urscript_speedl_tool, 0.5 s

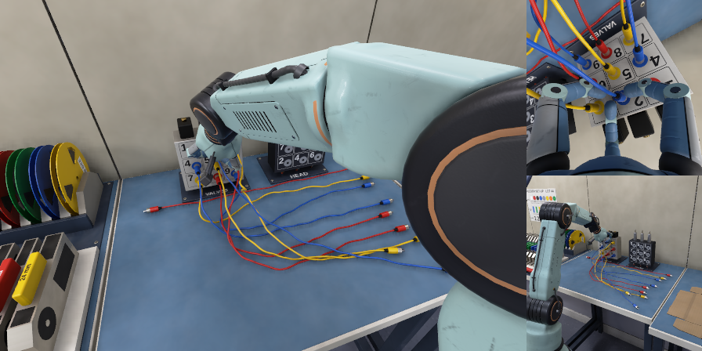R -110 343 529, -20 74 64, -70 -57 44, 22, tips 0 -20 131, 20 12 132, -14 2 128. Base. Head -18 38. Camera 488, 0 62 79, 100 0 0

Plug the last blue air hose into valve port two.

speedl(in_tool([-0.001, -0.001, -0.004, 0.00, 0.00, 0.01]), a=5)
rq_move(192)
set_thumb([0.000, -0.003, 0.002])
set_index([0.000, 0.000, 0.000])
set_middle([-0.012, 0.015, 0.006])
set_base([0.000, 0.000, 0.000])
set_head([0.00, 0.00])
